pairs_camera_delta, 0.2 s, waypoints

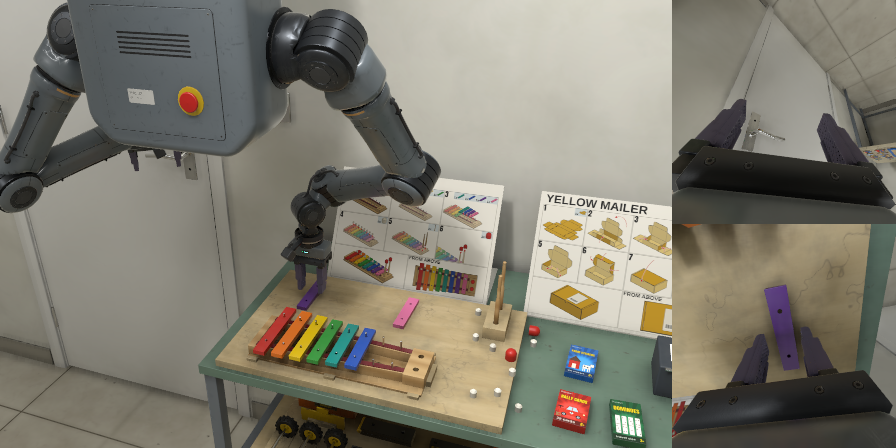R -60 152 1656, 2 89 46, -93 -15 34, 44. L -459 -159 1713, -9 57 82, -97 13 -20, 94. Base. Camera 944, -3 -89 -46

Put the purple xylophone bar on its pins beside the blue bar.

R: position x=+0 y=+13 z=+7 rotation rx=+0.1 ry=+0.4 rz=+0.2 | L: position x=+0 y=+0 z=+0 | base forward=+0 left=+0 turn_left=+0.0
